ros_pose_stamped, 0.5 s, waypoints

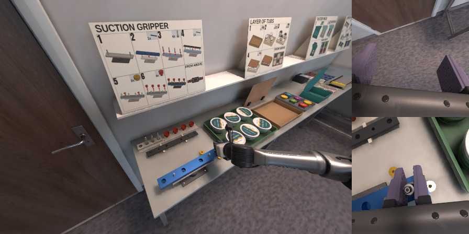R 476 -379 121, 73 -13 -68, -18 -98 0, 13. L 293 457 370, 62 -4 -79, -34 -91 -22, 94. Base. Head -24 42. Camera 237 -34 640, 68 -30 -67, -41 -91 0
right_pose: {position: {x: 0.4757, y: -0.3789, z: 0.1208}, orientation: {x: 0.912, y: -0.082, z: 0.401, w: 0.037}}
right_gripper: {position: 0.0131}
left_pose: {position: {x: 0.2934, y: 0.4566, z: 0.3698}, orientation: {x: -0.923, y: 0.201, z: -0.324, w: 0.048}}
left_gripper: {position: 0.0940}
base: {forward: 0.0000, left: 0.0000, turn_left: 0.000}
head: {pan: -0.418, tilt: 0.729}

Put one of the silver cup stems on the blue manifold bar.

right_pose: {position: {x: 0.4757, y: -0.3789, z: 0.1128}, orientation: {x: 0.912, y: -0.082, z: 0.401, w: 0.037}}
right_gripper: {position: 0.0000}
left_pose: {position: {x: 0.2938, y: 0.4567, z: 0.3690}, orientation: {x: -0.924, y: 0.201, z: -0.323, w: 0.047}}
base: {forward: 0.0000, left: -0.0002, turn_left: 0.000}
head: {pan: -0.416, tilt: 0.730}
